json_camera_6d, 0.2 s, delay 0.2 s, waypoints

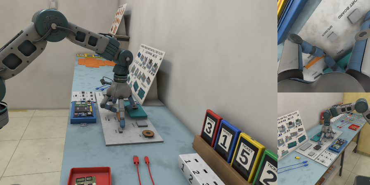R -96 101 878, -11 94 32, 96 2 27, 10, tips 0 -15 127, 124 0 138, 0 15 128, -124 0 138. Camera 389, 11 -94 -31
{"arm": {"position": [-0.096, 0.101, 0.878], "rotation": [-0.249, -0.333, 0.910, 0.963, 0.019, 0.270], "gripper": 0.010, "thumb": [0.000, -0.015, 0.127], "index": [0.124, 0.000, 0.138], "middle": [0.000, 0.015, 0.128], "ring": [-0.124, 0.000, 0.138]}}

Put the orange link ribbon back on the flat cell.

{"arm": {"position": [-0.096, 0.102, 0.878], "rotation": [-0.248, -0.333, 0.910, 0.963, 0.019, 0.270], "gripper": 0.009, "thumb": [0.000, -0.014, 0.128], "index": [0.124, 0.000, 0.138], "middle": [0.000, 0.015, 0.127], "ring": [-0.124, 0.000, 0.138]}}
